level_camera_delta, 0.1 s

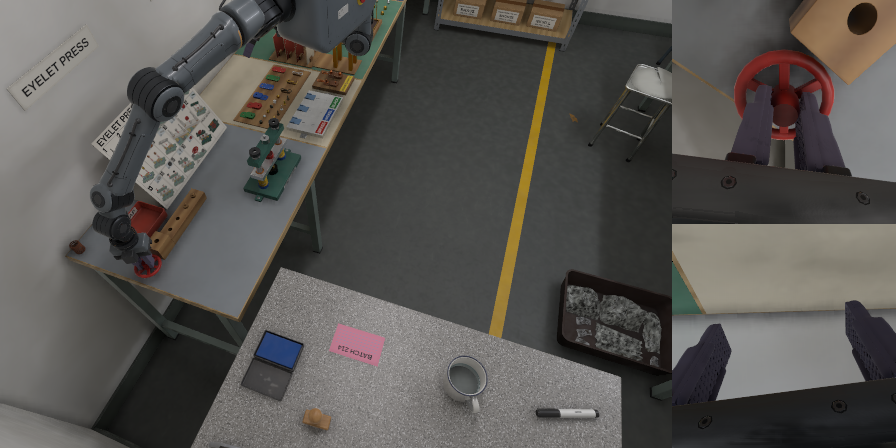R -373 952 1512, -47 88 10, -16 3 -99, 94. L -608 1069 599, 0 100 0, 99 0 16, 22. Base. Camera 1919, -3 83 56, 100 4 0

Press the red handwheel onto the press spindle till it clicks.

R500500500 L501457503500500500490 B500500500
